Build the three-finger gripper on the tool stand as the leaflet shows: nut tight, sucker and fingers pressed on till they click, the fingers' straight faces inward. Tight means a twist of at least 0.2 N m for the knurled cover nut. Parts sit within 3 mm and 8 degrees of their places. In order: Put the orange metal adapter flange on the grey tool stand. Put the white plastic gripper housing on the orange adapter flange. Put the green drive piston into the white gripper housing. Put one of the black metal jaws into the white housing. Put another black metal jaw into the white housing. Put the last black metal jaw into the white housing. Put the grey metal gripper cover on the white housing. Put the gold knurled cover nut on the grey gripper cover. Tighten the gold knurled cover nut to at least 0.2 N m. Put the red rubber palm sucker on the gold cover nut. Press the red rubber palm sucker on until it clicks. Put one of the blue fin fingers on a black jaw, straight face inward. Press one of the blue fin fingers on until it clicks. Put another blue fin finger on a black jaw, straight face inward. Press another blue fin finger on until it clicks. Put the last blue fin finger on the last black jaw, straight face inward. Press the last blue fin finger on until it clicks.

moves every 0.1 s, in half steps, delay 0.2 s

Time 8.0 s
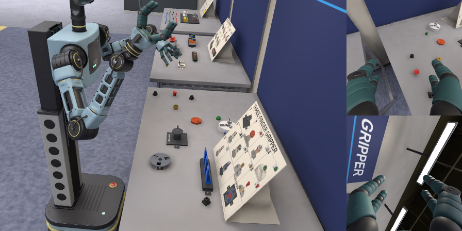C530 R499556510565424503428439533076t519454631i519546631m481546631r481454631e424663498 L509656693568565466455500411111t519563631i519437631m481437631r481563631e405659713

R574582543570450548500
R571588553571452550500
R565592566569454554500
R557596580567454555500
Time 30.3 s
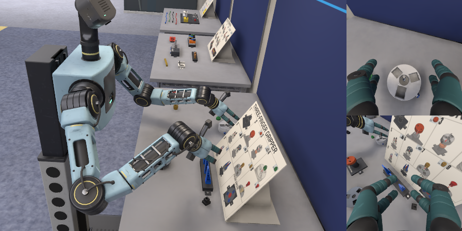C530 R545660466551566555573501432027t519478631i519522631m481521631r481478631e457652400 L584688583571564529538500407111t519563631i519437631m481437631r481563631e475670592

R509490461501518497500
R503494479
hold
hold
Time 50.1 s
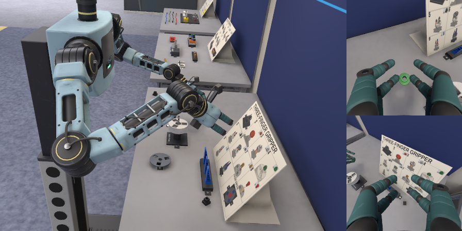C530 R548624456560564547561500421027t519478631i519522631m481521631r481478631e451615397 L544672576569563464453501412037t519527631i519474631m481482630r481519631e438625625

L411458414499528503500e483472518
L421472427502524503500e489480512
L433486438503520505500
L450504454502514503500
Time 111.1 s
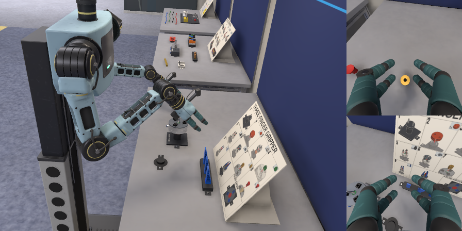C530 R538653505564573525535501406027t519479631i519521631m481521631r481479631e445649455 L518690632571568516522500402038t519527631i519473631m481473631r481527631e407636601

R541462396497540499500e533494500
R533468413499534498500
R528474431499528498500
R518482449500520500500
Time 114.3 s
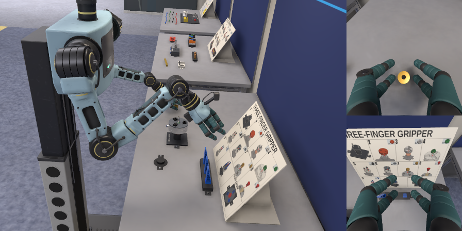C530 R550643477568573501500501400028t519478631i519522631m481522631r481478631e454647455 L518700630572568512516500401038t519527631i519473631m481473631r481527631e409635604

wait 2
Lm500507501r500493501
Lm500512498r500488498
Lm500512498r500488498
Lm500513497r500487497
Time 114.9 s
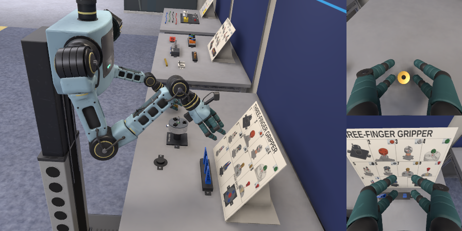C530 R550643477568573501500501400028t519478631i519522631m481522631r481478631e454647455 L518700630572568512516500401038t519527631i519473631m481474631r481526631e410635604

Lm500514495r500487496
Lr500486495
hold
hold
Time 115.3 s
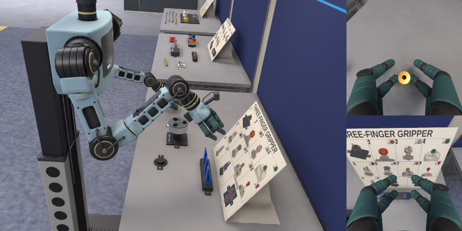C530 R550643477568573501500501400028t519478631i519522631m481522631r481478631e454647455 L518700630572568512516500401038t519527631i519473631m481481631r481519631e410635604

hold
L498486497
L497474492500502500500
L498458471500510500500
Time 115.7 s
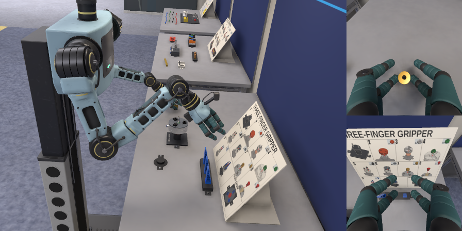C530 R550643477568573501500501400028t519478631i519522631m481522631r481478631e454647455 L518700630572568512516500401038t519527631i519473631m481481631r481519631e410635604

L500448443501520502500e478478518
L502438409501532502500
L501436381499542503500
L501432365499550503500
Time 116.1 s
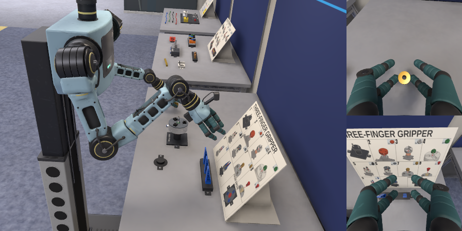C530 R550643477568573501500501400028t519478631i519522631m481522631r481478631e454647455 L518693625572569507509501400038t519527631i519473631m481481631r481519631e407634604

L501430358498552501500
L499428355498554501500
L499426355499552498500e519476545
L499424355498552497500e530480545
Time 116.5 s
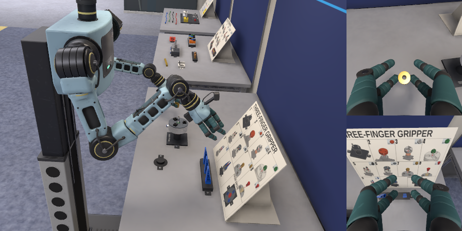C530 R550643477568573501500501400028t519478631i519522631m481522631r481478631e454647455 L519682603571569488482501402038t519527631i519473631m481481631r481519631e405629609

L499424355497552495500
L499430359496550498500
L500438363497548499500
L502452379497544499500
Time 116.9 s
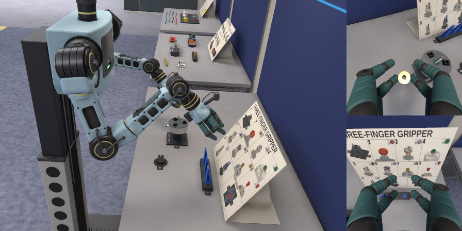C530 R550643477568573501500501400028t519478631i519522631m481522631r481478631e454647455 L519670578565568468455501411038t519527631i519473631m481481631r481519631e409626616

L503466395500538500500
L501486419500530500500
L501504441498522501500
L498516466
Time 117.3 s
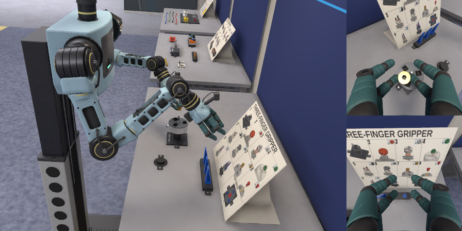C530 R550643477568573501500501400028t519478631i519522631m481522631r481478631e454647455 L520662558556568453435501424038t519527631i519473631m481481631r481519631e420629619

L497518483
L497514495
L499508498500502500500
hold
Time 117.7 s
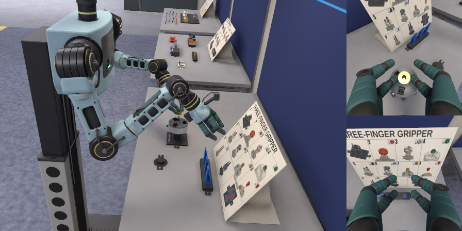C530 R550643477568573501500501400028t519478631i519522631m481522631r481478631e454647455 L520665553552568449430500429038t519527631i519473631m481481631r481519631e424631618

hold
hold
hold
L497500499
L497506499
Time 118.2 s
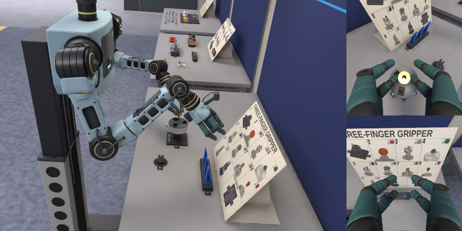C530 R550643477568573501500501400028t519478631i519522631m481522631r481478631e454647455 L520666553551568448429500429038t519527631i519473631m481481631r481519631e425631618

L498510501499500498500
L498512501
L497512499
L497512499
L499514498
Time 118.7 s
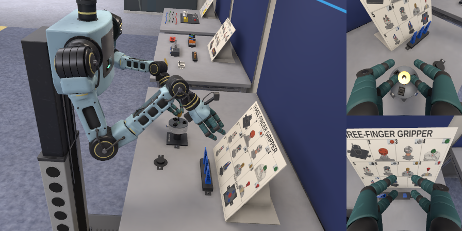C530 R550643477568573501500501400028t519478631i519522631m481522631r481478631e454647455 L520667553552568448429500429038t519527631i519473631m481481631r481519631e424631618

L499512498
L499512498
L497512499
L497514499
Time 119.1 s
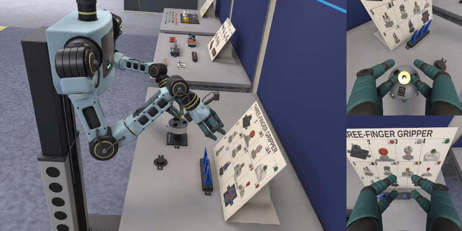C530 R550643477568573501500501400028t519478631i519522631m481522631r481478631e454647455 L520669553552568448429500429038t519527631i519473631m481481631r481519631e424631617

L497514499
L497512499
L497512499
L497514499
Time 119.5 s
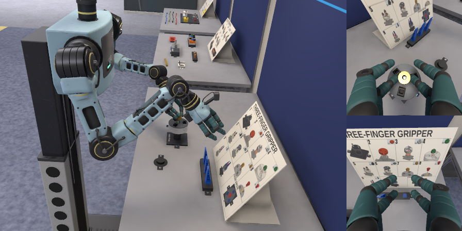C530 R550643477568573501500501400028t519478631i519522631m481522631r481478631e454647455 L520672553552568448429500429038t519527631i519473631m481481631r481519631e424631617

L497514499
L497510499
hold
L497502499
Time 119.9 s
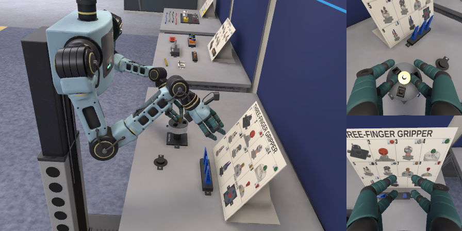C530 R550643477568573501500501400028t519478631i519522631m481522631r481478631e454647455 L520674553552568448429500429038t519527631i519473631m481481631r481519631e424632617

hold
hold
Lm500491500r500509500
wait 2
L499500498m500491500r500509500
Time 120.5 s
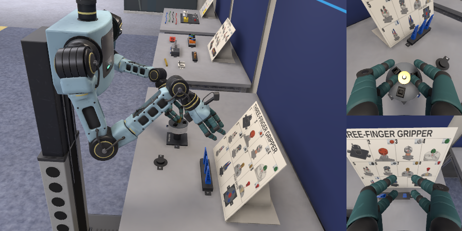C530 R550643477568573501500501400028t519478631i519522631m481522631r481478631e454647455 L520675553552568448429500429038t519527631i519473631m481479630r481521631e424632616

Lm500496500r500504500
Lm500499500r500501500
hold
hold
hold
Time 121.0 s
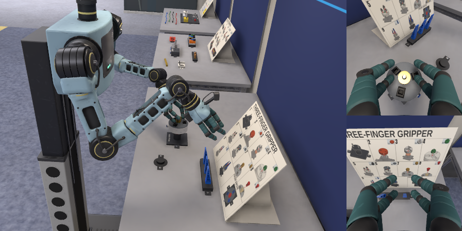C530 R550643477568573501500501400028t519478631i519522631m481522631r481478631e454647455 L520675553552568448429500429038t519527631i519473631m481471631r481529631e424632616

L497488499t500498499i500503499m500502500r500498500
L497478499t500494499i500509498m500508499r500492499
L499470498504496502500t500498500i500503500m500502500r500497500
L498468497507492507500t500495499i500508498m500508498r500492498
L501474497514484515500t500503501i500496501m500499501r500501501
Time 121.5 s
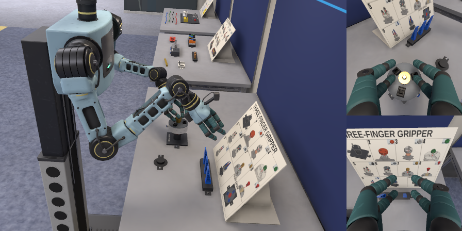C530 R550643477568573501500501400028t519478631i519522631m481522631r481478631e454647455 L520673553552568448429500429030t519524630i519477630m481475630r481525630e424632617

L501482497521476522500
L502488499525464532500
L502492499528454537500t500501500
L498490501525448541500r500501500
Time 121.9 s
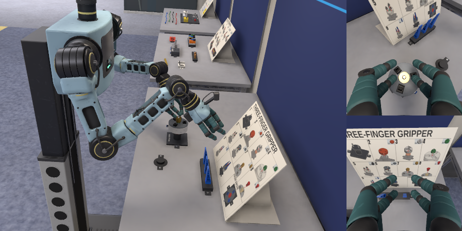C530 R550643477568573501500501400028t519478631i519522631m481522631r481478631e454647455 L520670553550577459436500423033t519525631i519476631m481476631r481524631e426635614

L495490503524444542500
L490488504519442542500
L489488502516440544500
L486488497510438543500
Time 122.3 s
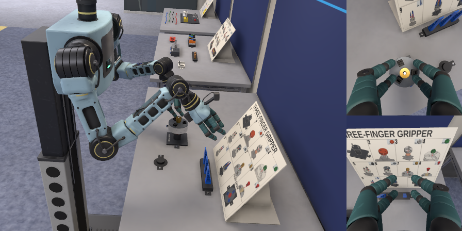C530 R550643477568573501500501400028t519478631i519522631m481522631r481478631e454647455 L520669554538591484462500407035t519525631i519475631m481475631r481525631e436642603

L486492492506438543500e573508443
L485496488500440542500e591480509
L485502491498442542500e599456556
L486504497497444537500e586450566
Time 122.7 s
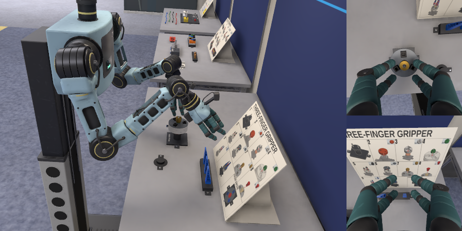C530 R550643477568573501500501400028t519478631i519522631m481522631r481478631e454647455 L518667554517598499498499400035t519525631i519474631m481475631r481525631e447646591

R498498501 L487506501495450534500e558460544
L487508499492458529500e532476520
L488510496492468521500e514490508
L492512495494480513500
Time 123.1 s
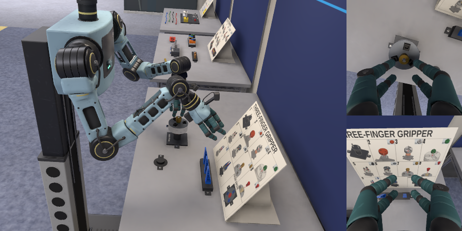C530 R550643477568573501500501400028t519478631i519522631m481522631r481478631e454647455 L515668553497600500529501404035t519525631i519474631m481475631r481525631e461639600

L495514496497490507500
L497512499
L497508499
hold
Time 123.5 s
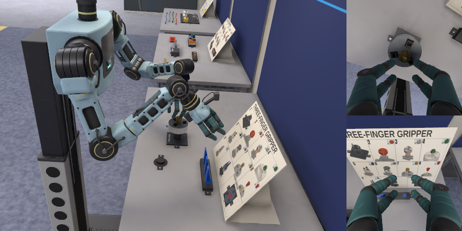C530 R550643477568573501500501400028t519478631i519522631m481522631r481478631e454647455 L514671552489599496540500408035t519525631i519474631m481475631r481525631e463638600

hold
hold
L497502499
L498506501
L500514500
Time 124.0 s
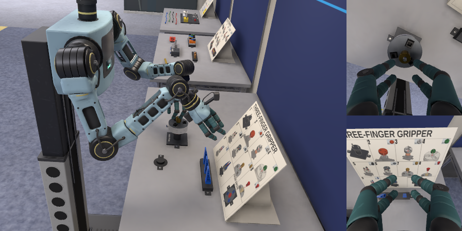C530 R550643477568573501500501400028t519478631i519522631m481522631r481478631e454647455 L514671552489599496540500408035t519525631i519474631m481475631r481525631e463638600

L502520499
L501522497
L499522498
L497516499
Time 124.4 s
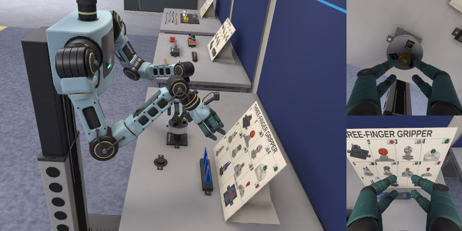C530 R550643477568573501500501400028t519478631i519522631m481522631r481478631e454647455 L514674552489599496540501408035t519525631i519474631m481475631r481525631e462639600

L497510499
hold
L498502501
hold
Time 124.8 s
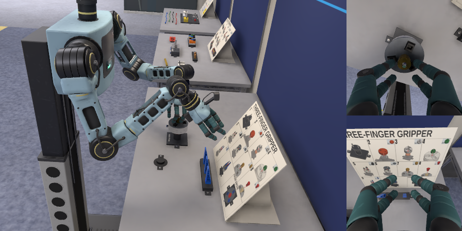C530 R550643477568573501500501400028t519478631i519522631m481522631r481478631e454647455 L514677552489599496540500408035t519525631i519474631m481475631r481525631e461639600

hold
hold
L497498499498500501500t500495500i500505500m500505500r500495500
hold
L497498499498504501500t500495500i500505500m500505500r500495500
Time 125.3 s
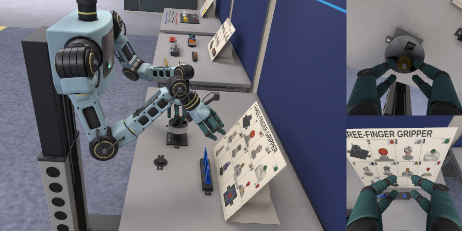C530 R550643477568573501500501400028t519478631i519522631m481522631r481478631e454647455 L514677553489599496540500408035t519525631i519475631m481475631r481525631e461639600

L498500501500514500500t500495500i500505500m500505500r500495500
L496500505500536500500t500498499i500503499m500504499r500497499
L496500509499564498500t500492497i500513496m500513496r500488496
L499498513499598498500t500487495i500520492m500519492r500481492e542452549
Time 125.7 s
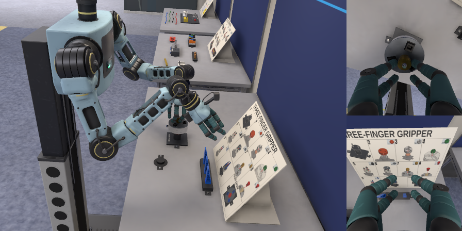C530 R550643477568573501500501400028t519478631i519522631m481522631r481478631e454647455 L514677553488599495536500407024t519520631i519480631m481481631r481520631e461639601

L500498519499624498500t500486495i500521491m500519491r500481492e555434562
L504498521500640500500t500487495i500522491e554432556
L507498522500648500500t500488496i500520492m500506497r500493497
L512498519500650500500t500490496i500518493m500504498r500496498
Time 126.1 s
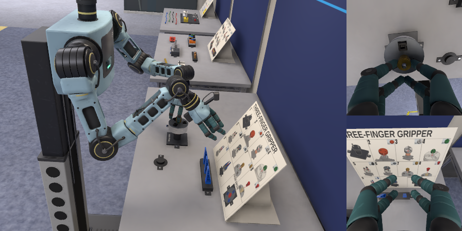C530 R550643477568573501500501400028t519478631i519522631m481522631r481478631e454647455 L514677555489599502479500402021t519518630i519481630m481494626r481506626e467633607

L514498515500650500500t500490497i500516494m500503499r500497499
L518498510500650500500t500491497i500515494m500502499r500498499
L519498504500650500500i500514494m500501499
L519498500500650500500t500492497r500499499
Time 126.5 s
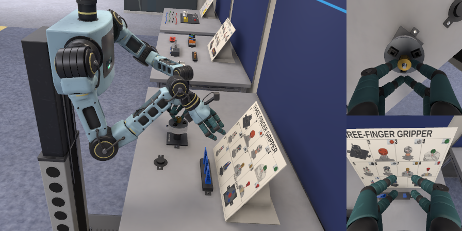C530 R550643477568573501500501400028t519478631i519522631m481522631r481478631e454647455 L516677558495599511411500453021t519518630i519482630m481494626r481507626e472625613

L518498496500650500500i500513495m500501499
L518498491500650500500i500514495
L516498488500650500500t500491497i500515494m500503499r500497499
L511498484500650500500t500490496i500517493m500505498r500496498
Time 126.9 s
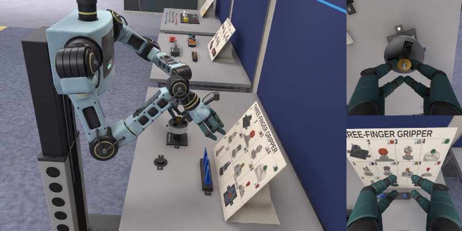C530 R550643477568573501500501400028t519478631i519522631m481522631r481478631e454647455 L520677558505599511408500539021t519518630i519481630m481493626r481507626e475620615

L507498481500650500500t500489496i500518493r500495498
L503498479500650500500t500488496i500520492m500507497r500493497
L499498479500650500500
L493498478500650500500
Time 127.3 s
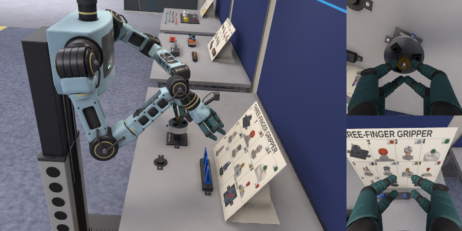C530 R550643477568573501500501400028t519478631i519522631m481522631r481478631e454647455 L523677556511599504471500596021t519518630i519481630m481494626r481507626e477615618

L490498480497650499500
L485498483498650501500i500519493m500506498r500495498
L482498486500650500500
L479498489500650500500t499489497m500505498
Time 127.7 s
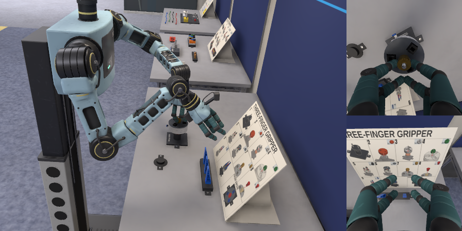C530 R550643477568573501500501400028t519478631i519522631m481522631r481478631e454647455 L522677552510599493555500584021t519518630i519481630m481494626r481506626e478611620

L477498493499648498500t499490497i501518493m500504498r500496498
L477498498500638500500
L479498501500622500500t500491497i501516494m500502499r500497499
L483498503500596500500i501515495r500498500
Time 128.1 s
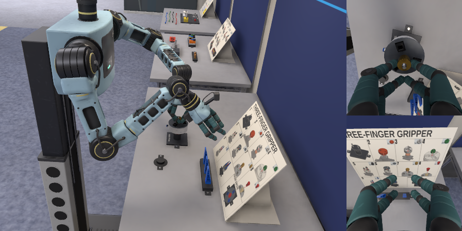C530 R550643477568573501500501400028t519478631i519522631m481522631r481478631e454647455 L519677550501599488599500512021t518518630i519481630m481494627r481507627e479608621

L488498503500568500500m500501500e511486498
L492498503500540500500t500492498i500514495r500499500
Lm500501500
Li500513496m500501500
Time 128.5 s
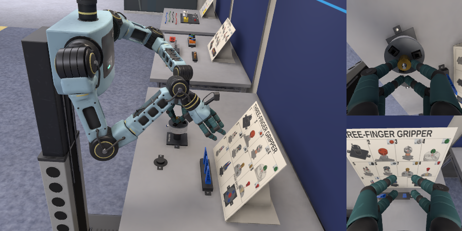C530 R550643477568573501500501400028t519478631i519522631m481522631r481478631e454647455 L517677550495599489591500459021t518518630i519481631m481494627r481507627e481606620

Lt500492498i500512496m500500499r500501500
Lt500493498i500511496m500499500
Lr500502500
L498498501500496500500t500497499i500505498r500501500
L500498500500492500500t500499500i500501500m500501500r500499500
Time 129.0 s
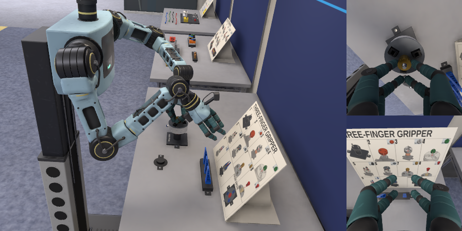C530 R550643477568573501500501400028t519478631i519522631m481522631r481478631e454647455 L516677550494599489589500454021t518519631i519481631m481493627r481508627e481605620

L502498499500476500500t500502500i500498500m500498500r500501500
L505500497500452500500t500504500i500496500m500496500r500503500
L509498499500418500500t500507500i500493500m500488502r500511502
L513496499500388500500t500507500m500486503r500513503
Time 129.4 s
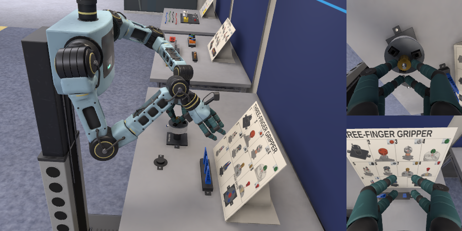C530 R550643477568573501500501400028t519478631i519522631m481522631r481478631e454647455 L517677550495599488592500462025t518520631i519479631m481492627r481509627e481605620

L517494501500366500500t500503500i500497500m500487503r500512503
L518496503500354500500m500491502r500509502
L517496508500350500500
L515496512500350500500m500497501
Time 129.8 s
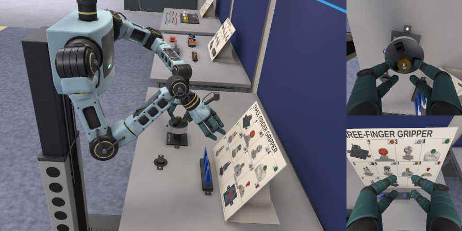C530 R550643477568573501500501400028t519478631i519522631m481522631r481478631e454647455 L520677550503599488597500525037t518527631i519474631m481479630r481521630e479607621

L511498514500350500500
L506500517500350500500r500501500
L503500520500350500500e498518489
L498498520500350500500
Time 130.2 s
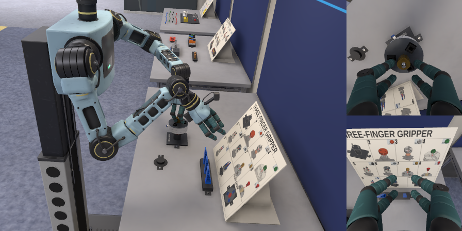C530 R550643477568573501500501400028t519478631i519522631m481522631r481478631e454647455 L523676553511599494542501591036t518526631i519474631m481475631r481525631e477610621

L494498520501350502500
L490498518501350502500
L486500516501350502500
L481498512502350499500
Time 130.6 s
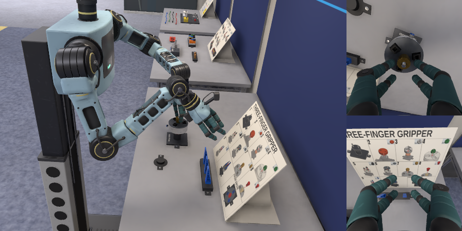C530 R550643477568573501500501400028t519478631i519522631m481522631r481478631e454647455 L523676556510599505457500590036t518526631i519474631m481475631r481525631e477614619

L479498508502350499500
L477498505502350499500
L477500500500350500500
L476500496501350502500e486532481
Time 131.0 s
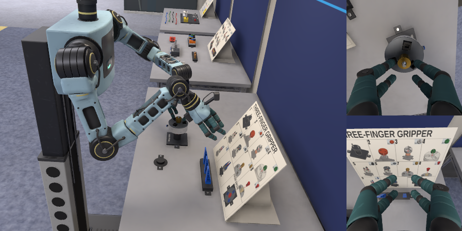C530 R550643477568573501500501400028t519478631i519522631m481522631r481478631e454647455 L520676559503599511403500524036t518526631i519474631m481475631r481525631e475619616

L478500490501350502500e485532479
L482498486501350502500e482532478
L484498482502350499500e479532478
L487500482502350499500e483522487
